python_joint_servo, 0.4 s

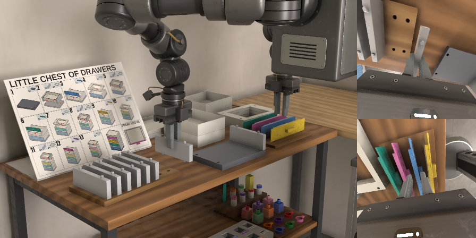R joints 89 39 -124 127 -62 -20 87, 371 -269 871, 0 0 -100, -100 6 0, 21. L joints 90 28 -122 114 -60 -13 -8, 428 211 863, 0 0 -100, -2 -100 0, 13. Torso joints 800. Camera -587 1286 1361, 65 -71 -28, -74 -68 0
right.servo_j([1.562, 0.674, -2.160, 2.216, -1.079, -0.350, 1.514])
right.gripper.move(0.021)
left.servo_j([1.563, 0.483, -2.132, 1.997, -1.049, -0.234, -0.137])
left.gripper.move(0.013)
torso.move(0.800)

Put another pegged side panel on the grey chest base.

right.servo_j([1.562, 0.674, -2.160, 2.216, -1.079, -0.349, 1.514])
left.servo_j([1.518, 0.255, -2.079, 2.024, -1.111, -0.268, 0.096])
left.gripper.move(0.000)
